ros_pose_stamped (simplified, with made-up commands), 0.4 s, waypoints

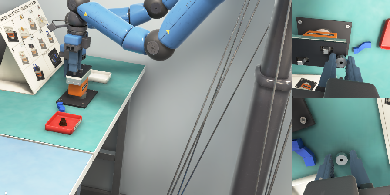R 635 -151 887, 0 0 -100, 99 -14 0, 32. L 559 54 1000, 0 0 -100, 10 99 0, 20. Base. Camera 120 1462 1541, 11 -91 -39, -98 -17 12
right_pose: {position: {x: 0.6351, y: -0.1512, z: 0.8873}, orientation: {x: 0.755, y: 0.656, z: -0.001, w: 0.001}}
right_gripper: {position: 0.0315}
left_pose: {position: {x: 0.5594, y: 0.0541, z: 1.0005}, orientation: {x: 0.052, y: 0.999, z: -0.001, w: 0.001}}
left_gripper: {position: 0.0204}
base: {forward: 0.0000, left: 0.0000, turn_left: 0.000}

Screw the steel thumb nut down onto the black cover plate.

right_pose: {position: {x: 0.6354, y: -0.1513, z: 0.8873}, orientation: {x: 0.755, y: 0.656, z: -0.001, w: 0.001}}
left_pose: {position: {x: 0.5596, y: 0.0541, z: 1.0001}, orientation: {x: 0.051, y: 0.999, z: -0.002, w: 0.001}}
left_gripper: {position: 0.0354}
base: {forward: 0.0000, left: -0.0001, turn_left: 0.000}
